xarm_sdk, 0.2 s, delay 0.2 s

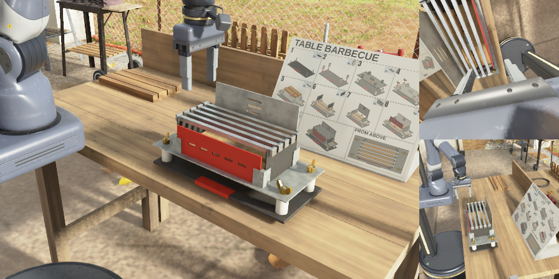R 257 -392 265, 0 0 -100, -100 0 0, 69. Base. Camera -437 -985 582, 69 56 -45, 64 -77 2
arm.set_servo_cartesian([256.9, -391.9, 265.5, -179.9, -0.3, -90.2])
arm.set_gripper_position(534)
base.move(0.0, 0.0, 0.0)

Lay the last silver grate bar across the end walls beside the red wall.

arm.set_servo_cartesian([248.6, -392.1, 293.2, -180.1, -0.1, -90.2])
arm.set_gripper_position(662)
base.move(0.0, -0.1, 0.0)
